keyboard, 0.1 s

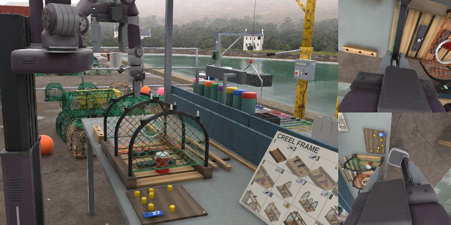R -175 30 1032, 0 100 1, -79 0 -62, 74. L -169 295 1812, 2 100 1, 36 0 -93, 25. Base. Camera 591, 0 21 98, 100 -2 0

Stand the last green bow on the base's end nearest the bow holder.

L> z21
